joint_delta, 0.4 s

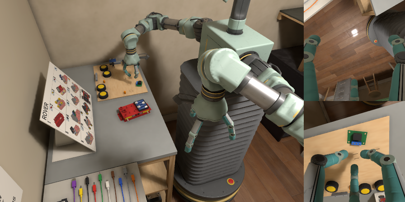R joints 71 65 -74 117 -134 114 149, 411 -341 76, -1 0 -100, 71 70 -1, 31, tips 0 -24 147, 20 11 147, -21 12 146. L joints 133 72 -101 120 -117 140 -93, 332 369 313, 0 0 -100, 0 -100 0, 142, tips 0 82 147, 71 -41 147, -71 -41 147. Torso joints 329. Base. Camera 596 734 825, -20 -72 -67, -96 29 -2

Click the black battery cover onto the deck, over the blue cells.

R449616542393542444532501t500500500i500500500m500500500 L500499500500500500500500
